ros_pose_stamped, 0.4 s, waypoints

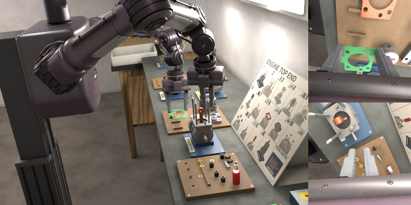R 489 -65 184, 5 11 -99, 92 -40 0, 13. L 415 193 65, -5 -22 -97, 100 4 -6, 57. Base. Camera 278 -1108 630, 3 93 -38, 99 -8 -11
right_pose: {position: {x: 0.4894, y: -0.0652, z: 0.1841}, orientation: {x: -0.834, y: -0.548, z: -0.054, w: 0.033}}
right_gripper: {position: 0.0133}
left_pose: {position: {x: 0.4151, y: 0.1928, z: 0.0646}, orientation: {x: 0.686, y: 0.718, z: -0.100, w: 0.059}}
left_gripper: {position: 0.0574}
base: {forward: 0.0000, left: 0.0000, turn_left: 0.000}

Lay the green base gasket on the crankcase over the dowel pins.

right_pose: {position: {x: 0.4984, y: -0.1046, z: 0.1479}, orientation: {x: -0.980, y: -0.200, z: -0.015, w: 0.001}}
right_gripper: {position: 0.0170}
left_pose: {position: {x: 0.4333, y: 0.1448, z: 0.1479}, orientation: {x: 0.692, y: 0.710, z: -0.104, w: 0.077}}
left_gripper: {position: 0.0540}
